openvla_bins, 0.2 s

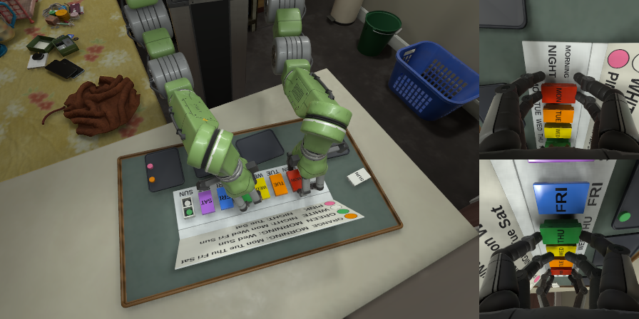R 25 80 659, 31 39 87, -26 -84 47, 56, tips 19 -33 146, 18 39 147, -18 17 144, -18 -17 144. L 172 50 692, 4 47 88, 25 85 -47, 44, tips 18 30 147, 18 -30 147, -18 -35 147, -18 35 147. Base. Camera 666, 0 -49 -87

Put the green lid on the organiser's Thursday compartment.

128 128 130 128 128 128 83 128 128 128 128 128 128 128 128 128 128 128 128 128 128 127 128 128 128 137 128 134 128 128 122 128 128 121 131 128 134 131 128 128 128
